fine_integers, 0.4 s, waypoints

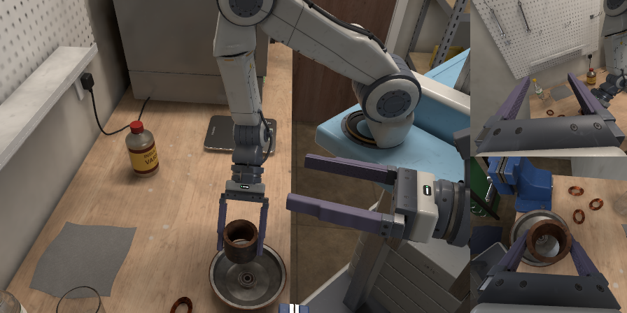R 608 -226 95, 51 48 -71, 68 -73 -1, 72. L 639 -62 446, 50 -86 -7, -86 -49 -17, 80. Camera 901 136 775, -46 -58 -67, -78 62 -1
60804,-22588,9474,-24823,-9719,-10207,7192,63863,-6156,44563,16053,-11153,16528,8000

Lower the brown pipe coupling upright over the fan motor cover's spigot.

62066,-18733,5674,-24176,-10735,-10022,6155,63830,-6183,44579,16041,-11158,16522,8000
